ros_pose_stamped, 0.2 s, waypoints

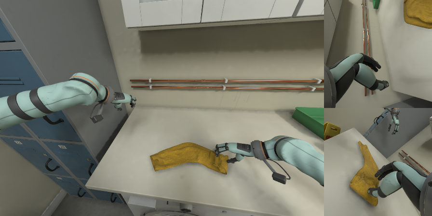R 491 -143 45, 9 30 -95, 28 91 31, 35, tips 13 16 105, 18 63 105, 3 63 105. L 523 296 225, 47 34 -81, -67 74 -8, 39, tips 12 -13 105, 18 -65 105, 3 -65 106. Base. Head 15 24. Camera 167 24 481, 81 24 -54, 25 -97 -4
right_pose: {position: {x: 0.4913, y: -0.1427, z: 0.0446}, orientation: {x: 0.146, y: 0.977, z: 0.156, w: 0.023}}
right_gripper: {position: 0.0346}
right_thumb: {thumb_x: 0.0128, thumb_y: 0.0157, thumb_z: 0.1046}
right_index: {index_x: 0.0178, index_y: 0.0629, index_z: 0.1053}
right_middle: {middle_x: 0.0031, middle_y: 0.0630, middle_z: 0.1052}
left_pose: {position: {x: 0.5235, y: 0.2964, z: 0.2251}, orientation: {x: -0.354, y: 0.884, z: 0.076, w: 0.296}}
left_gripper: {position: 0.0390}
left_thumb: {thumb_x: 0.0124, thumb_y: -0.0134, thumb_z: 0.1046}
left_index: {index_x: 0.0176, index_y: -0.0650, index_z: 0.1052}
left_middle: {middle_x: 0.0032, middle_y: -0.0650, middle_z: 0.1055}
base: {forward: 0.0000, left: 0.0000, turn_left: 0.000}
head: {pan: 0.260, tilt: 0.419}

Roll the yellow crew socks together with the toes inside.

right_pose: {position: {x: 0.4877, y: -0.1534, z: 0.0415}, orientation: {x: 0.147, y: 0.978, z: 0.145, w: 0.018}}
right_gripper: {position: 0.0337}
right_thumb: {thumb_x: 0.0130, thumb_y: 0.0157, thumb_z: 0.1046}
right_index: {index_x: 0.0178, index_y: 0.0619, index_z: 0.1053}
right_middle: {middle_x: 0.0031, middle_y: 0.0626, middle_z: 0.1053}
left_pose: {position: {x: 0.5235, y: 0.2965, z: 0.2251}, orientation: {x: -0.354, y: 0.884, z: 0.075, w: 0.296}}
left_gripper: {position: 0.0391}
left_thumb: {thumb_x: 0.0125, thumb_y: -0.0132, thumb_z: 0.1046}
left_index: {index_x: 0.0176, index_y: -0.0644, index_z: 0.1052}
left_middle: {middle_x: 0.0033, middle_y: -0.0651, middle_z: 0.1055}
base: {forward: -0.0001, left: 0.0000, turn_left: 0.000}
head: {pan: 0.260, tilt: 0.421}
